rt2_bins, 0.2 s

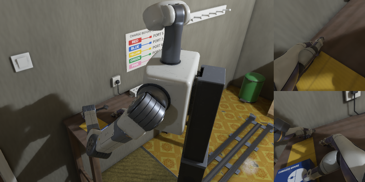R 395 -153 44, 63 55 -55, 68 -74 3, 96, tips 26 -12 123, 21 100 126, 4 104 126, -13 105 121, -28 103 103. L 555 -140 -3, 1 -11 -99, -70 70 -9, 0, tips 65 -96 80, 23 -80 105, 5 -85 111, -13 -78 106, -31 -68 91. Base. Camera -89 723 905, 30 -79 -54, -93 -36 0

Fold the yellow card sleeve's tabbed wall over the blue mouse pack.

0 128 128 128 128 129 128 30 123 129 128 128 128 128 128 128 128 128 128 128 128 128 128 125 128 129 126 129 128 255 128 128 128 128 128 128 129 128 129 128 128 128 128 128 128 128 128 128
